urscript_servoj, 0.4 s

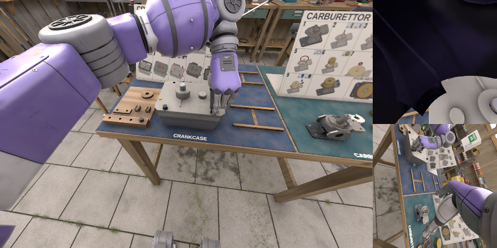R joints 80 137 -32 129 -47 46 137, 348 -386 242, 27 -32 -91, 76 65 0, 96, tips 15 -12 123, 21 106 124, 4 106 125, -13 107 122. L joints 125 7 -85 64 130 -107 -102, 456 -36 105, -6 -1 -100, 98 21 -6, 1, tips 17 -35 125, 17 -59 125, 7 -44 63, -10 -43 56. Torso joints 344. Base. Camera 186 10 355, 63 8 -77, 13 -99 0
servoj([1.3953, 2.3996, -0.5544, 2.2554, -0.8270, 0.7984, 2.3942]) # right
rq_move(0) # right
set_thumb([0.015, -0.012, 0.123]) # right
set_index([0.021, 0.106, 0.124]) # right
set_middle([0.004, 0.106, 0.125]) # right
set_ring([-0.013, 0.107, 0.122]) # right
servoj([2.1894, 0.1181, -1.4901, 1.1197, 2.2727, -1.8751, -1.7778]) # left
rq_move(252) # left
set_thumb([0.017, -0.035, 0.125]) # left
set_index([0.017, -0.059, 0.125]) # left
set_middle([0.007, -0.044, 0.063]) # left
set_ring([-0.010, -0.043, 0.056]) # left
set_torso([0.344])
set_base([0.000, 0.000, 0.0000])

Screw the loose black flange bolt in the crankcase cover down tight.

servoj([1.3950, 2.4001, -0.5540, 2.2568, -0.8276, 0.7973, 2.3954]) # right
servoj([2.1847, 0.1946, -1.4812, 1.2054, 2.2931, -1.7522, -1.6070]) # left
rq_move(242) # left
set_thumb([0.017, -0.032, 0.125]) # left
set_index([0.017, -0.062, 0.125]) # left
set_middle([0.006, -0.044, 0.064]) # left
set_ring([-0.010, -0.042, 0.056]) # left
set_base([0.000, 0.000, 0.0001])
